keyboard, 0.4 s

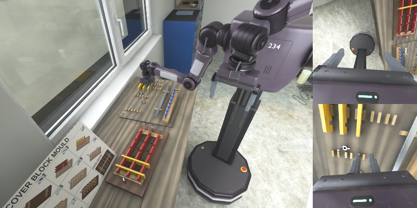R -105 773 1049, 0 100 0, 100 0 -7, 23. L 230 375 425, 0 100 0, -80 0 60, 110. Base. Camera 854, -4 66 75, 100 5 0

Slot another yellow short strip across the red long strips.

R> d3 f5 w78 e9
